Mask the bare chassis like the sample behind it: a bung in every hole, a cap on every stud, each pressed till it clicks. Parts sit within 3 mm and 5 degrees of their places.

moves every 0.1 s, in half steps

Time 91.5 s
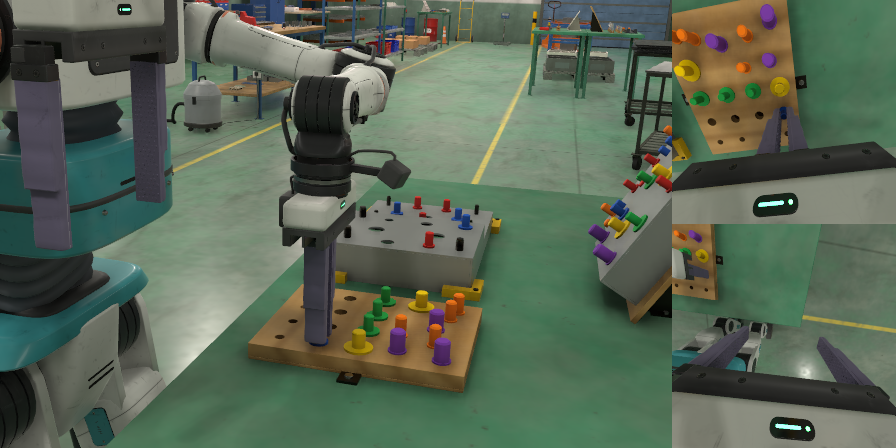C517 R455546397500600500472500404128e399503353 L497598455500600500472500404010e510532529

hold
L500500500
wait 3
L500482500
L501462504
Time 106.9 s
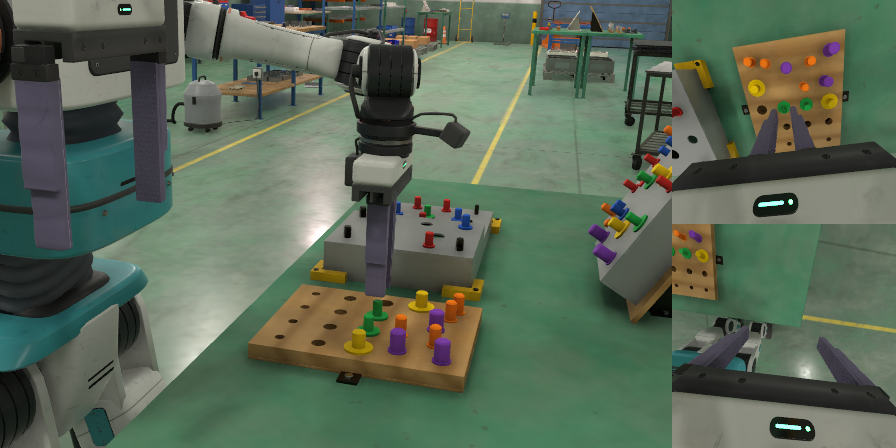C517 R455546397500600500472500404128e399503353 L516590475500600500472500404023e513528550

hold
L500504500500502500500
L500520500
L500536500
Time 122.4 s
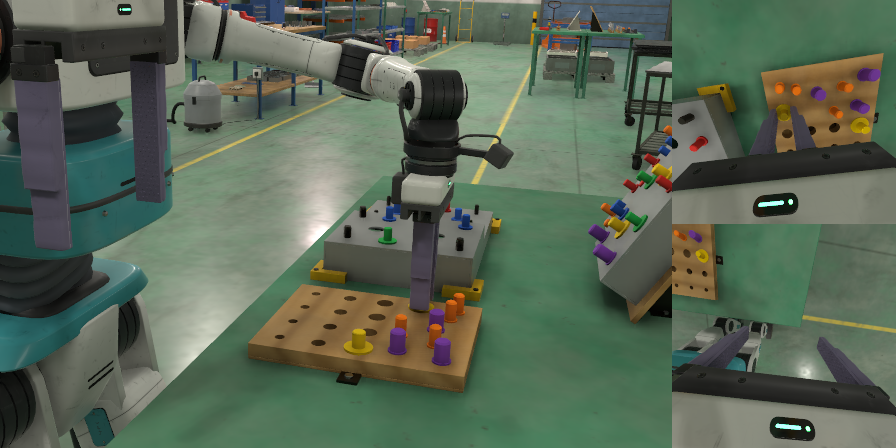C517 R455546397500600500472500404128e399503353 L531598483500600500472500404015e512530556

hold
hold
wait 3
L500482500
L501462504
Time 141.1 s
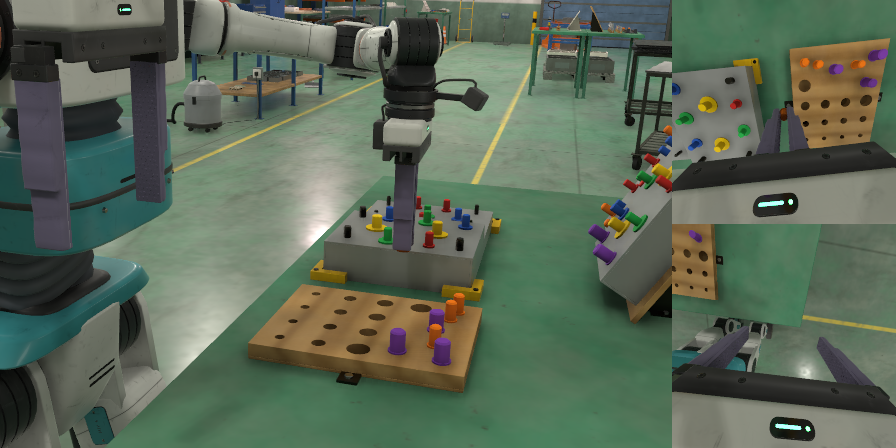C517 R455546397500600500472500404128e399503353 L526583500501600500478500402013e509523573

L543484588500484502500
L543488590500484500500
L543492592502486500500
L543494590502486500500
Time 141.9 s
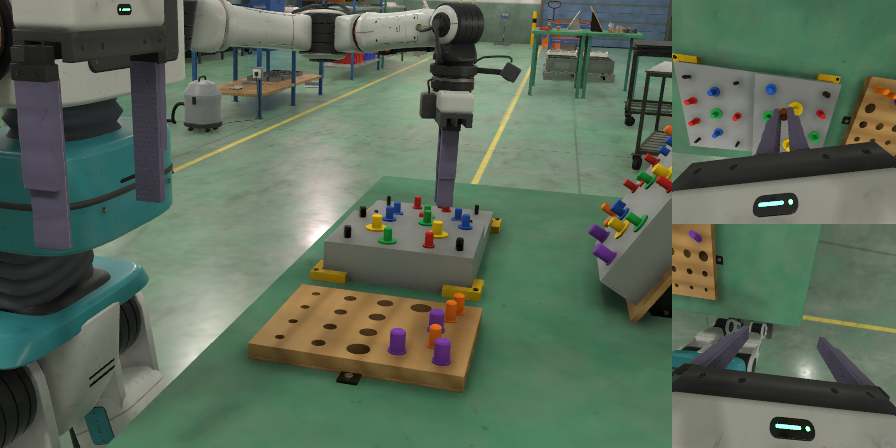C517 R455546397500600500472500404128e399503353 L546579541499600499500499400013e495520596

L543502590502486498500
L545502591500486498500
L545506591500484500500
L543508590502484500500
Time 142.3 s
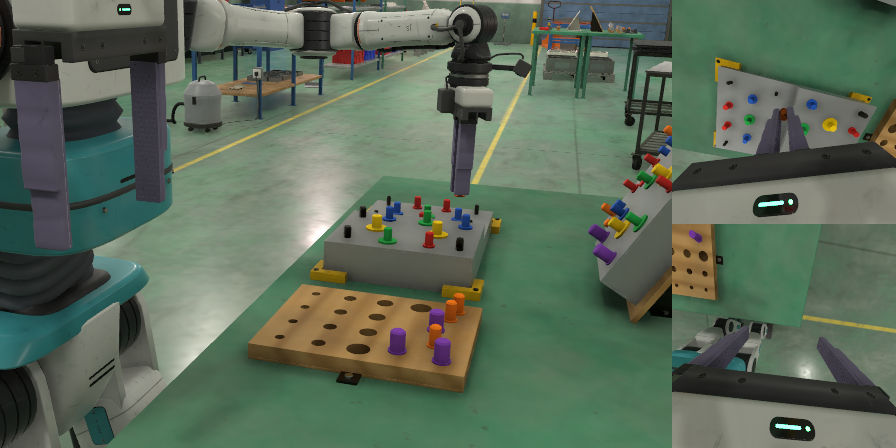C517 R455546397500600500472500404128e399503353 L555580561499600499512499401013e492519600

L543510590502486498500
L543514588500488498500
L539518581500488498500
L533522568502490498500
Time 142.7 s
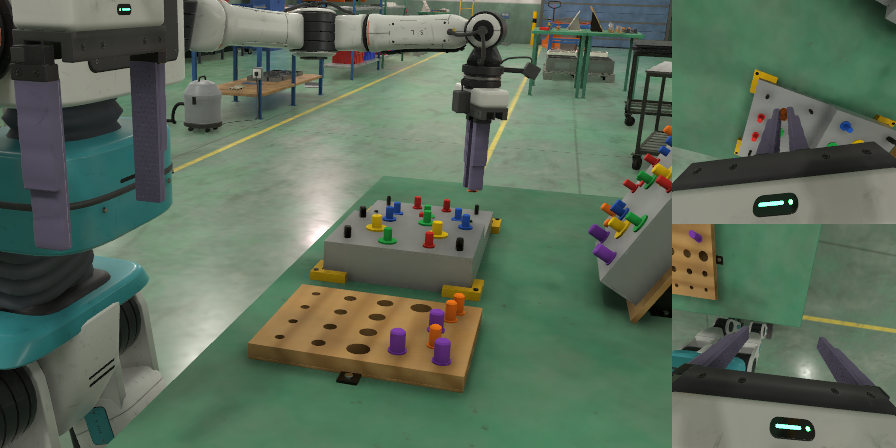C517 R455546397500600500472500404128e399503353 L564583580499600499522499402013e492519600

L523524548
L513522525
L506514509
L502504502
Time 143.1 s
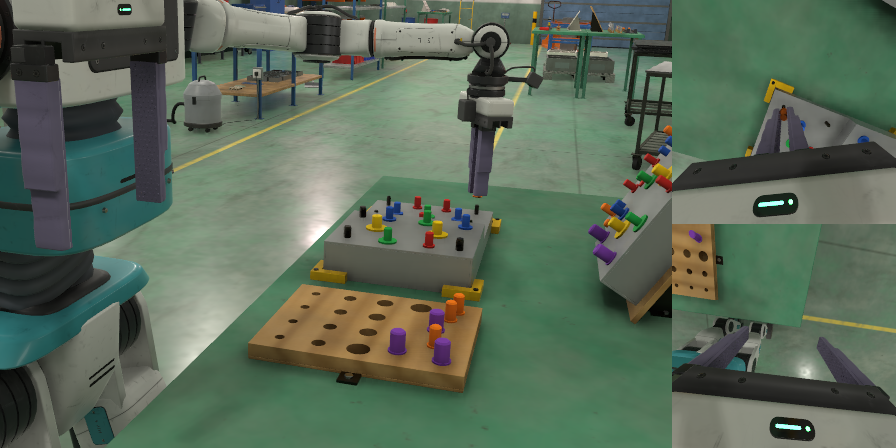C517 R455546397500600500472500404128e399503353 L568587587500600500523500403013e493520598

hold
hold
L502508500
L502518500
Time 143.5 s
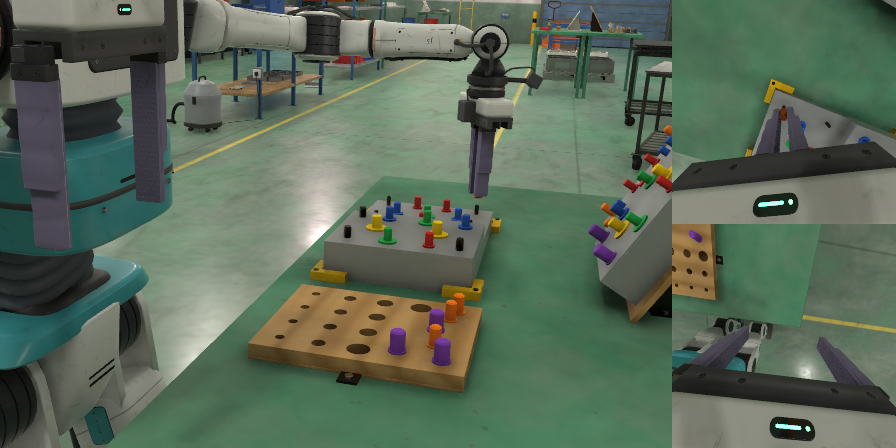C517 R455546397500600500472500404128e399503353 L568588587500600500523500403013e493521598

L500522500
L498522500
L500524500
L500528500
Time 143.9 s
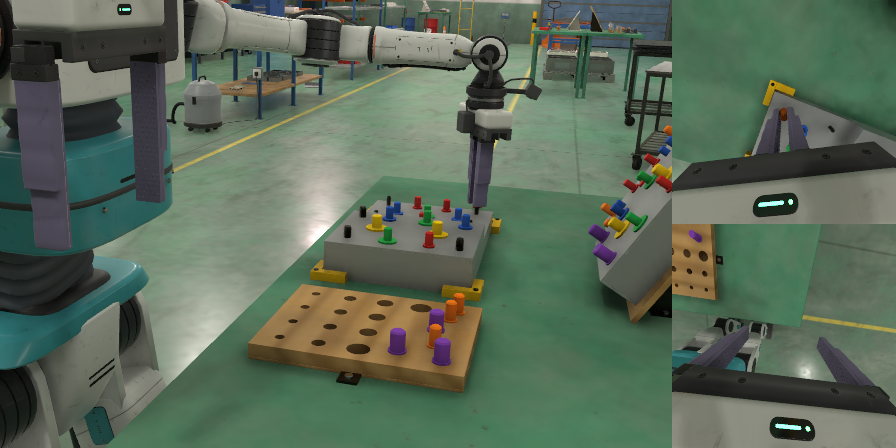C517 R455546397500600500472500404128e399503353 L568593587500600500523500403013e493522598

L500532500
L500532500
L500522500
L500522500
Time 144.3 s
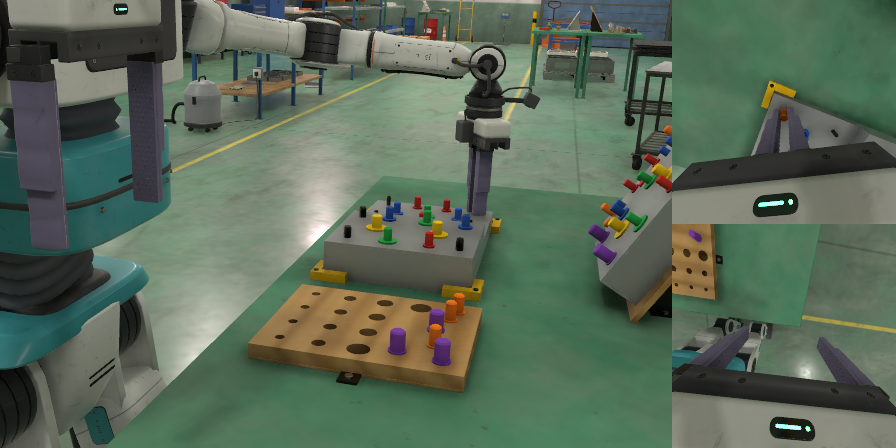C517 R455546397500600500472500404128e399503353 L568596587501600500524500403013e493524598

hold
hold
L500512500
L500502500500500502511
L500500500
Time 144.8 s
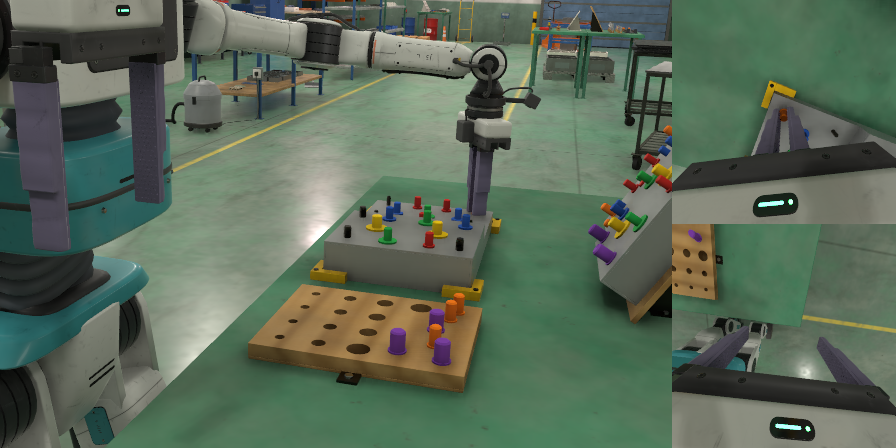C517 R455546397500600500472500404128e399503353 L568596587500600500524500403013e494524598

hold
hold
hold
hold
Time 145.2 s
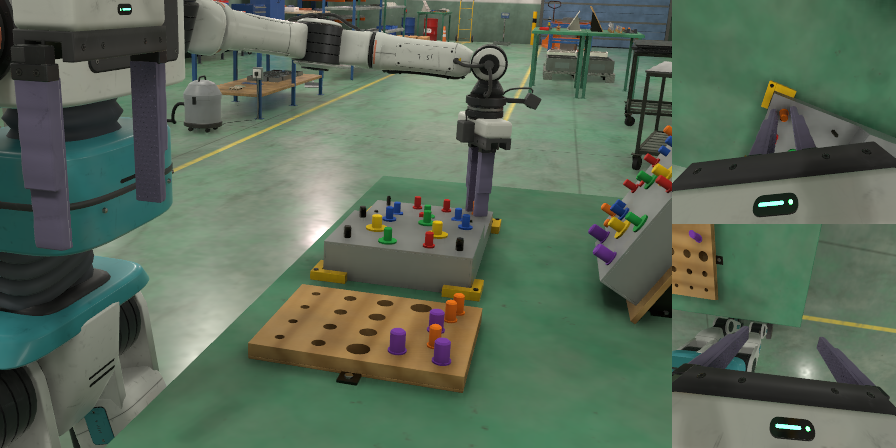C517 R455546397500600500472500404128e399503353 L568596587500600500524500403024e494524598

L500496500
L500480500
L500462498
L496440489
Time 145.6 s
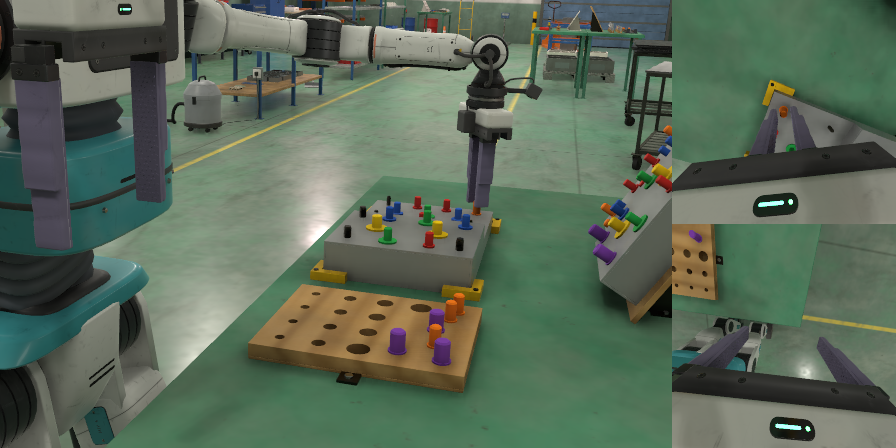C517 R455546397500600500472500404128e399503353 L568590587500600500524500403024e493522598

L493426474
L487426453500504500500
L481436431500508500500
L476452416500510500500
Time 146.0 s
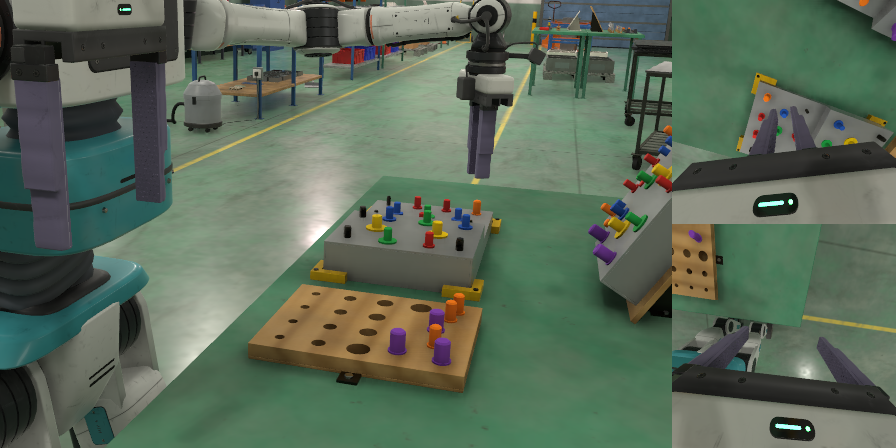C517 R455546397500600500472500404128e399503353 L564575575501600500520500402024e493518599

L472466407500510502500e513488488
L473476403500512502500e516492483
L473484401500512502500e519498477
L472492398498512502500e522498474
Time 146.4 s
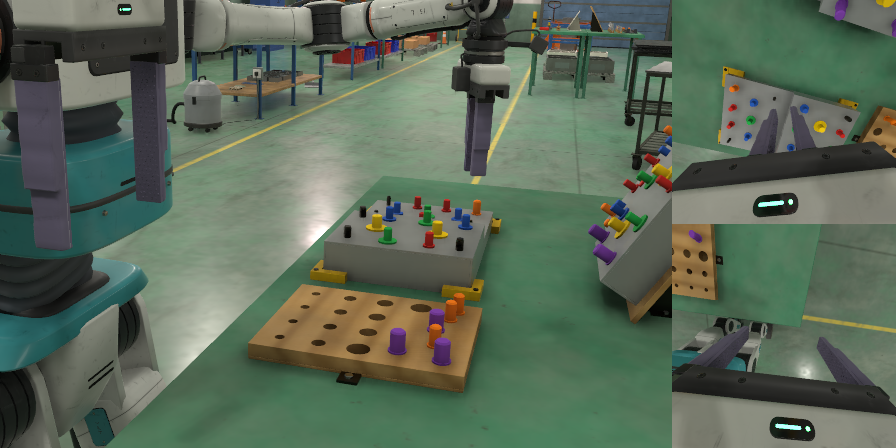C517 R455546397500600500472500404128e399503353 L558570553500600501511500401024e496516595

L472498398498512502500
L472502398500512500500
L472506398500512500500
L471508400500512502500
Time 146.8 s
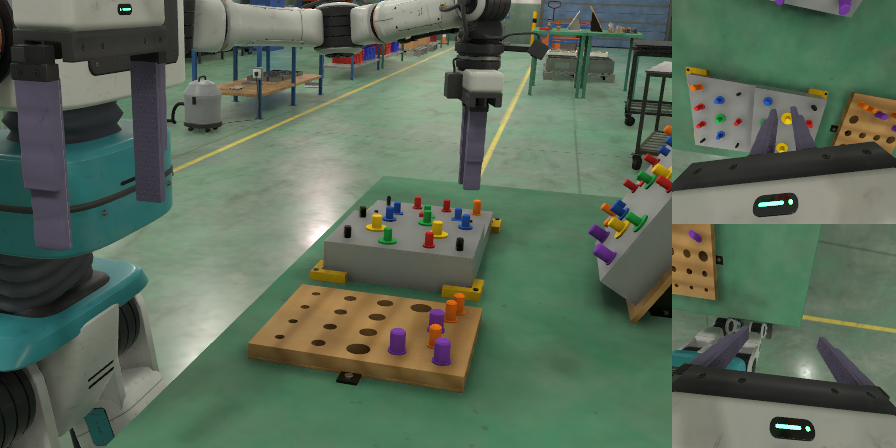C517 R455546397500600500472500404128e399503353 L552571530500600501502501400024e502517587

L471510400498514502500
L473514401498514500500
L473516401500512500500
L473516401500512500500
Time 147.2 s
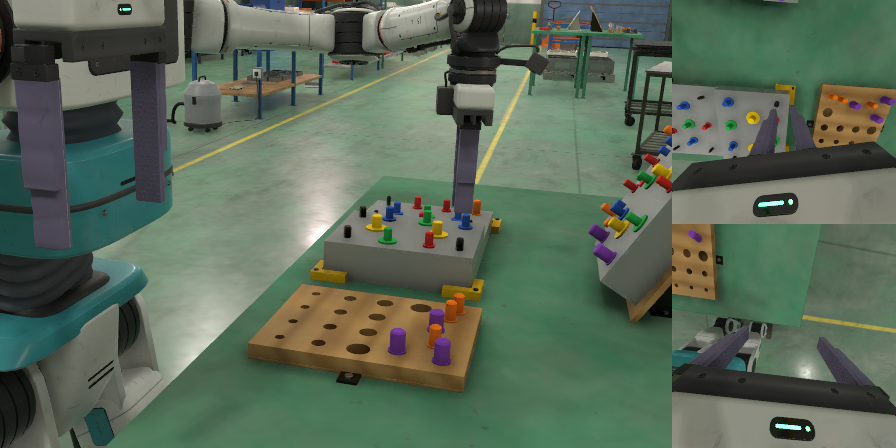C517 R455546397500600500472500404128e399503353 L546574508500600501492501400024e509518574

L473518401498512500500
L471520402498512500500
L473522403498512500500
L473524403500512500500
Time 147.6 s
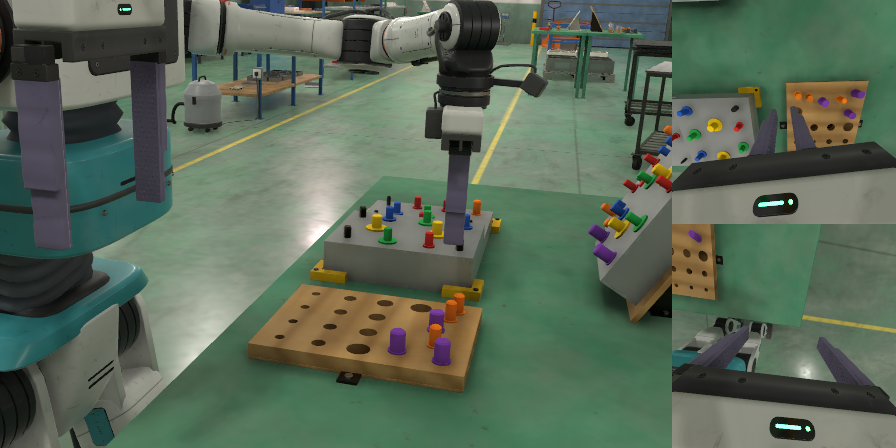C517 R455546397500600500472500404128e399503353 L540578486500600500482500402024e513521558

L473526403500512500500
L473528403498512500500
L474530405498512500500
L476530416498510500500
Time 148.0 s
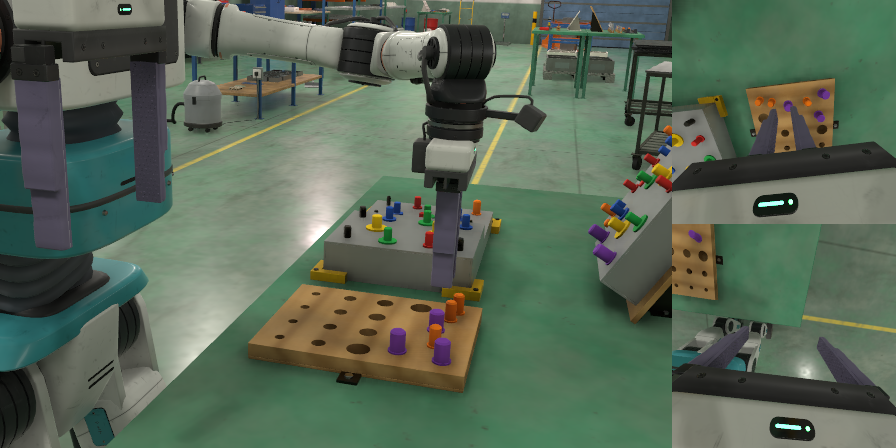C517 R455546397500600500472500404128e399503353 L534585465500600501474500404024e513523539

L480530427498506500500
L486528448
L492522468
L497512485
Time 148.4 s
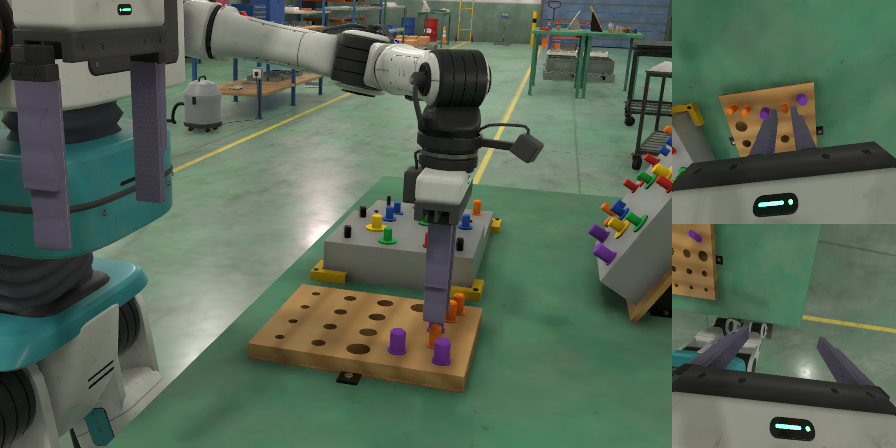C517 R455546397500600500472500404128e399503353 L531590455500600500472500404024e511525527

hold
L500500500
hold
L500504500
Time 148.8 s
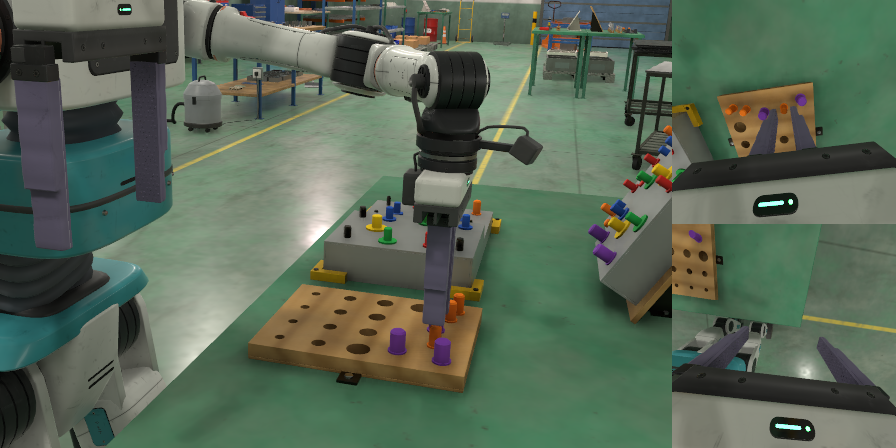C517 R455546397500600500472500404128e399503353 L531591455500600500472500404024e511525527

L500520500
L500536500
L500534500
L500524500500500500488
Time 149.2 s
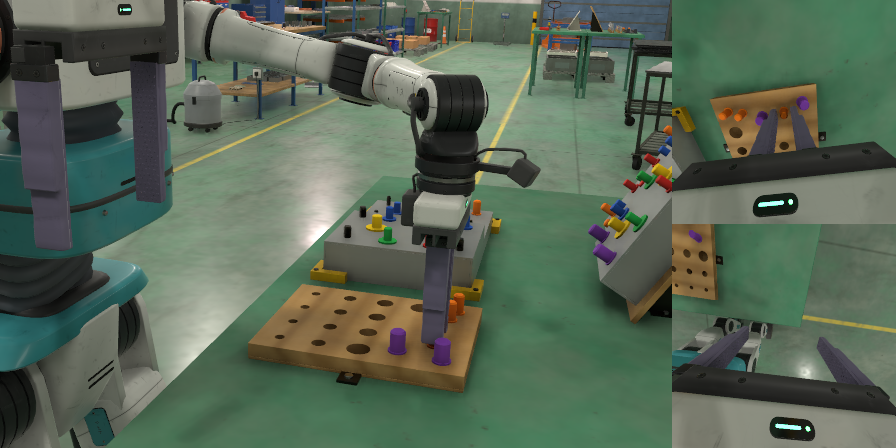C517 R455546397500600500472500404128e399503353 L531597455500600500472500404024e511528527

L500512500
L500506500
hold
hold
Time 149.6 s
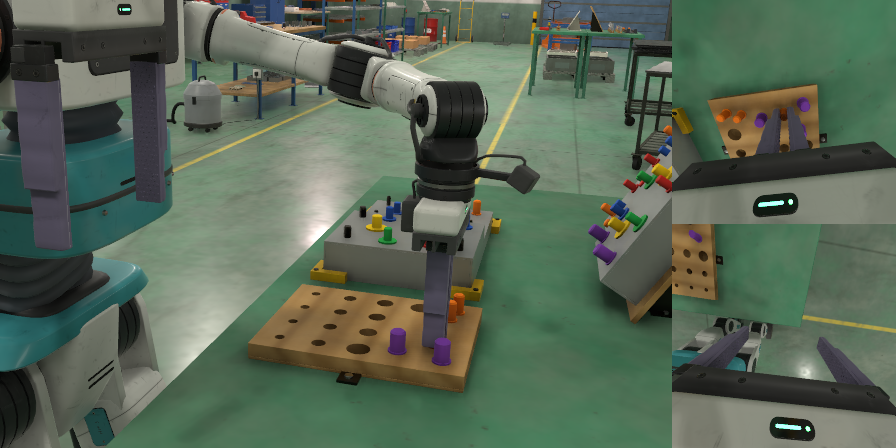C517 R455546397500600500472500404128e399503353 L531598455500600500472500404013e510529527

L500500500500500500497
hold
hold
hold
L500482500
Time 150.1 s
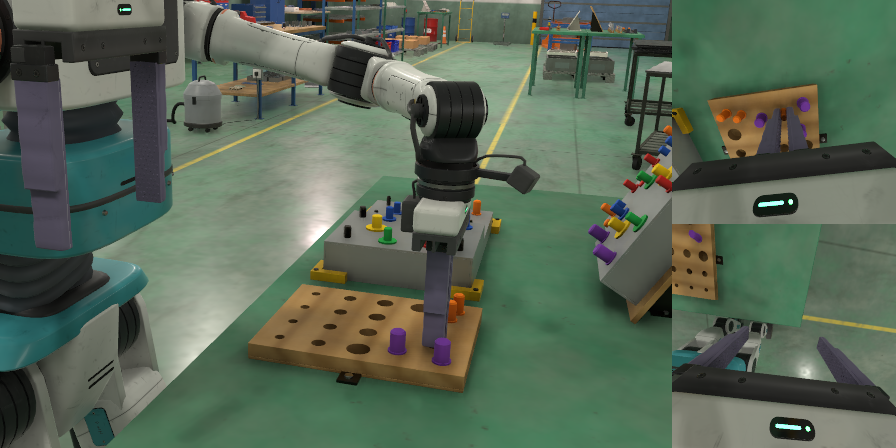C517 R455546397500600500472500404128e399503353 L531598455500600500472500404011e510529527

L499462504
L499448524
L500444549
L501450576500498500500
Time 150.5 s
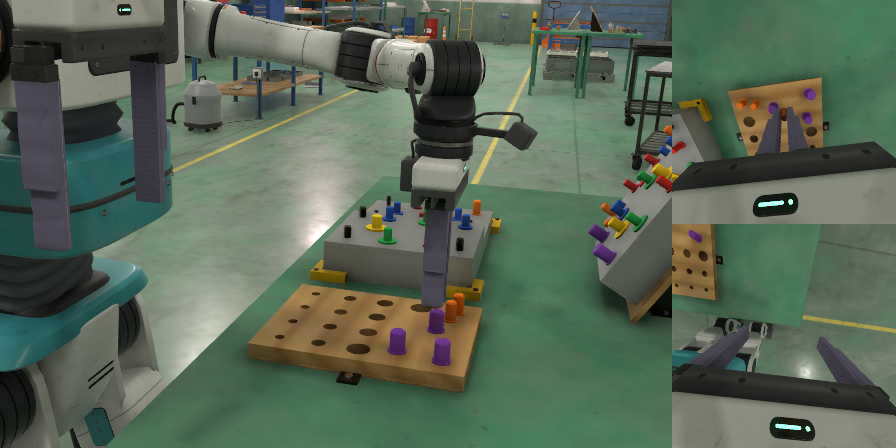C517 R455546397500600500472500404128e399503353 L531586462500600500472500404011e513524533

L500462592500494500500
L498472600502490502500
L497480604502488502500
L497486604502488500500
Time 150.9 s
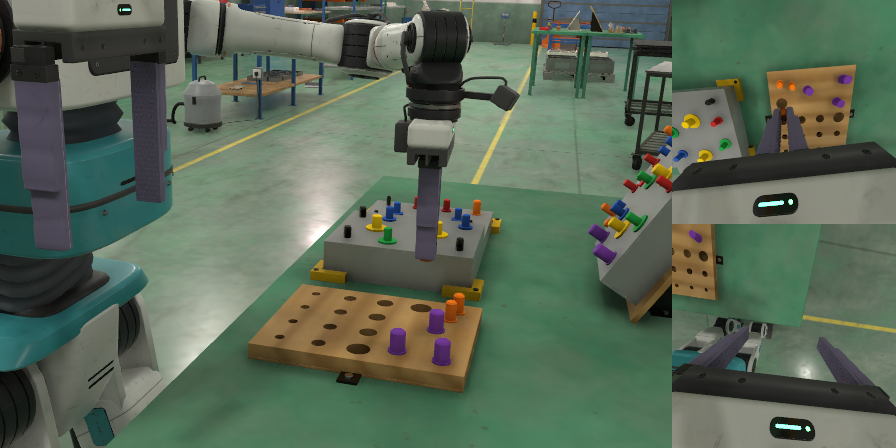C517 R455546397500600500472500404128e399503353 L531581484501600499480500402011e513522555

L497490604502488502500
L497492604502488502500
L499494604502488502500
L499496604502488502500
